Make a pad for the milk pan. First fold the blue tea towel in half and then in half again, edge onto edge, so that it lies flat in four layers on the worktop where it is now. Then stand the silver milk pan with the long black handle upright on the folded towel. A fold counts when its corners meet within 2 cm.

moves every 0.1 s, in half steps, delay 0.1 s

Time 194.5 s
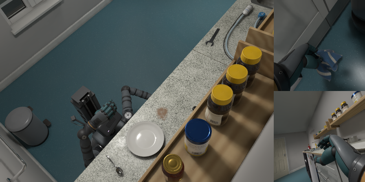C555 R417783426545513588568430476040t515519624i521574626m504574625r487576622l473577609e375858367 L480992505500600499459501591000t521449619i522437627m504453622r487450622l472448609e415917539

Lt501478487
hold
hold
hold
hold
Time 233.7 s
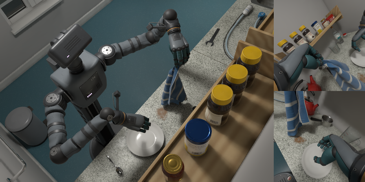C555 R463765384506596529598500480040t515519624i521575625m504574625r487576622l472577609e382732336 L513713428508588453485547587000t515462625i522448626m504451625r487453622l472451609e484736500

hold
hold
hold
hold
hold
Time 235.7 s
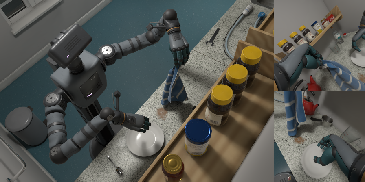C555 R463765384506596529598500480040t515519624i521575625m504574625r487576622l472577609e382732336 L513713428508588453485548587000t515462625i522448626m504451625r487453622l472451609e484736500

hold
hold
hold
hold
hold
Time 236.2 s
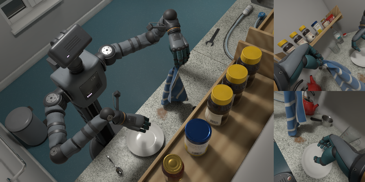C555 R463765384506596529598500480040t515519624i521575625m504574625r487576622l472577609e382732336 L513713428508588453485548587000t515462625i522448626m504451625r487453622l472451609e484736500

hold
R499496498510502497500 L497492502502494493500
R502492496521502495500 L498486504505488486500
R504488495528502494500 L501480504506482481500
R505488496530504493500 L502476506505480476500
R505490496530504493500 L503476508507480475500
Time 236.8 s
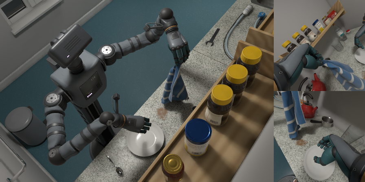C555 R464763384509591541598500479040t515519624i521575625m504574625r487576622l472577609e379735335 L514711429520588457482546587000t515462625i522448626m504451625r487453622l472451609e484734500

R505490496528504494500 L505476506508478474500
R503490498524502495500 L504474505508478474500
R502494499519502496500 L502476506507478475500
L502476506507478475500
L505476506507478475500
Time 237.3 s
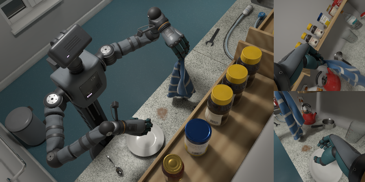C555 R467760384515577561597500476040t515519624i521575625m504574625r487576622l472577609e375740335 L517704431548582470475546585000t514462625i522448626m504451625r487453622l472451609e484731500

L505476506507478475500
L504478505507480475500
L502480503506484478500
L501484504505486484500
L500492503503492490500
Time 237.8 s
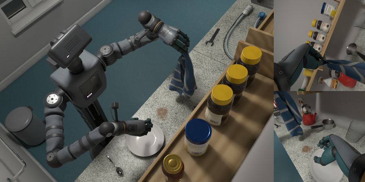C555 R467760384516577562597500476040t515519624i521575625m504574625r487576622l472577609e374741335 L520697433570570486469548582000t514462625i522448626m504451625r487453622l472451609e485728498

hold
hold
L496498501
hold
hold
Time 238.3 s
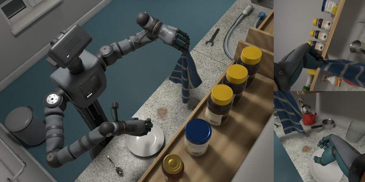C555 R467760384515577562597500476040t515519624i521575625m504574625r487576622l472577609e374741335 L520696434573567489468548582000t514462625i522448626m504451626r487453622l472451609e485727497

hold
hold
hold
hold
hold
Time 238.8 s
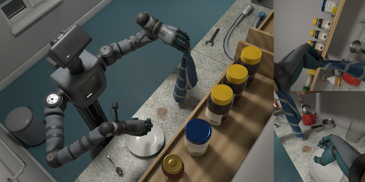C555 R467760384515577562597500476040t515519624i521575625m504574625r487576622l472577609e374741335 L520696434573567489468548582000t514462625i522448626m504451626r487453622l472451609e485727497

hold
hold
hold
hold
hold
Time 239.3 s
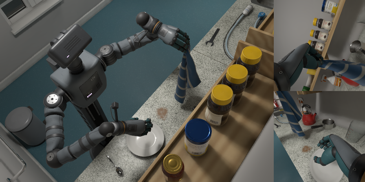C555 R467760384515577562597500476040t515519624i521575625m504574625r487576622l472577609e374741335 L520696434573567489468548582000t514462625i522448626m504451626r487453622l472451609e485727497

hold
hold
hold
hold
hold
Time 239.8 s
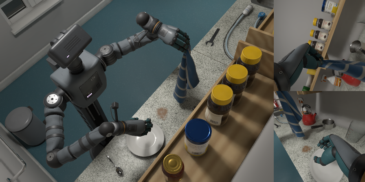C555 R467760384515577562597500476040t515519624i521575625m504574625r487576622l472577609e374741335 L520696434573567489468548582000t514462625i522448626m504451626r487453622l472451609e485727497

hold
hold
hold
hold
hold
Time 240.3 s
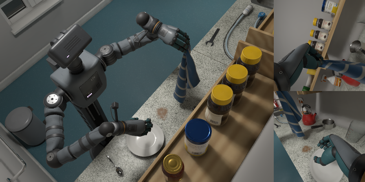C555 R467760384515577562597500476040t515519624i521575625m504574625r487576622l472577609e374741335 L520696434573567489468548582000t514462625i522448626m504451626r487453622l472451609e485727497

hold
hold
hold
hold
hold
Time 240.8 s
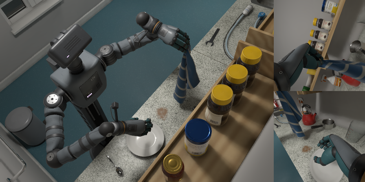C555 R467760384515577562597500476040t515519624i521575625m504574625r487576622l472577609e374741335 L520696434573567489468548582000t514462625i522448626m504451626r487453622l472451609e485727497

hold
hold
hold
hold
hold
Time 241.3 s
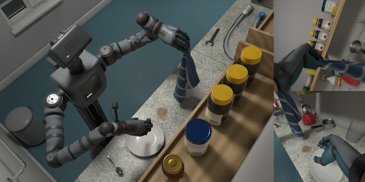C555 R467760384515577562597500476040t515519624i521575625m504574625r487576622l472577609e374741335 L520696434573567489468548582000t514462625i522448626m504451626r487453622l472451609e485727497

hold
hold
hold
hold
hold
